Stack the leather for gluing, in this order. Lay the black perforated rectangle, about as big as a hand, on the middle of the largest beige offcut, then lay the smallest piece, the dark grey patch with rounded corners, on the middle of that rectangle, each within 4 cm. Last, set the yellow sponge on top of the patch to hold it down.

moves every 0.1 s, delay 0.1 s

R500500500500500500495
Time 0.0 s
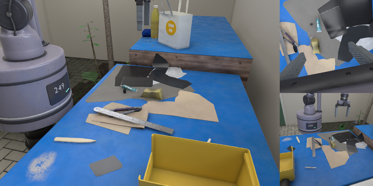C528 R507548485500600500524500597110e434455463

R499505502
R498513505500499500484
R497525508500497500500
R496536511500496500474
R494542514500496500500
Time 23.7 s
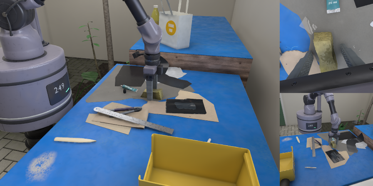C528 R517620461503600499530500595071e466489457

hold
R500500500500500500469
hold
hold
hold
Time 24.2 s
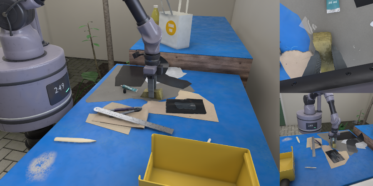C528 R518620461503600499530500595027e466489457

hold
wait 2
R500489500
R502478499499499500500
R510475494499496500500
R521478488500494501500
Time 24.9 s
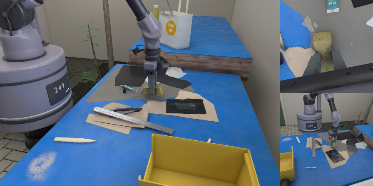C528 R518614461504600499529500596026e465486457

R532487481500494501500
R538496478500495500500
R540501477500495500500
R540502476500494499500
R540504476500495499500
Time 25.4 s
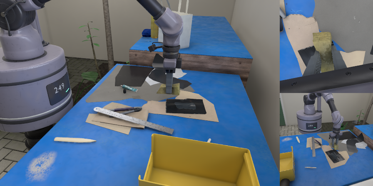C528 R537609450502600500518500598026e469494451

R538506478500496499500
R529510484500496499500
R518512490499497499500
R509508495499498499500
hold
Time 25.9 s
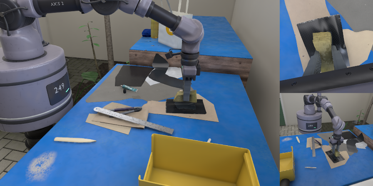C528 R552613441502600500511500599026e475517446

hold
R500500500500500499500
hold
hold
R500506501
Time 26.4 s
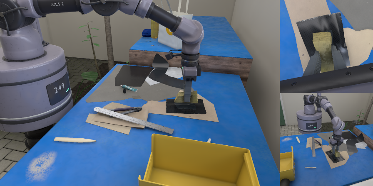C528 R552613441503600500510500599026e475518446

R500512501
R500514500
R500512500
R500507500
hold
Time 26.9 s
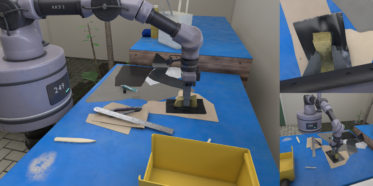C528 R552619441503600500510500599026e476522446

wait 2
R500500500500500500540
R500500500500500500540
R500500500500500500540
R500500500500500500540
R500500500500500500530
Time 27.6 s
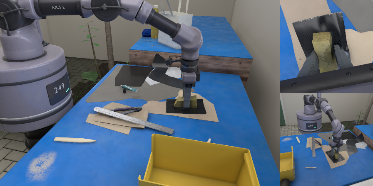C528 R552619441503600500510500599053e476522446

hold
hold
hold
hold
hold
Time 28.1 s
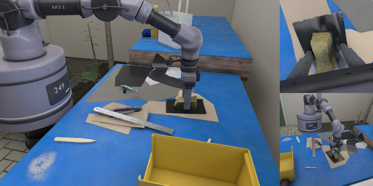C528 R552619441503600500510500599072e476522446

R500493500
R500480500
R496466500500500500508
R490455501
R483451501500500500521
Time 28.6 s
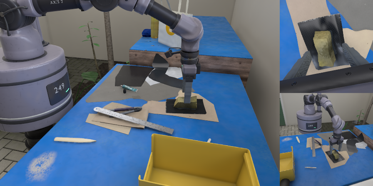C528 R551609441504600500510500599080e475514446

R475452502500500501500
R474460502500500501510
R479471502
R487483501
R494493500
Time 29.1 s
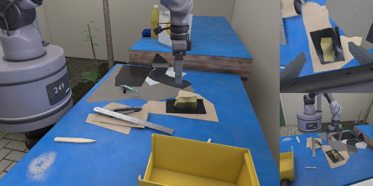C528 R540588442505600500510500599110e465487446

hold
R500500500
hold
hold
hold
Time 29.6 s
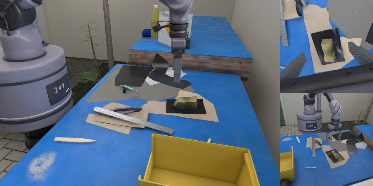C528 R539587442504600500510500599110e464485446

hold
hold
hold
hold
hold
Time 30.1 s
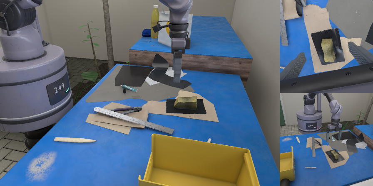C528 R539587442504600500510500599110e464485446

done
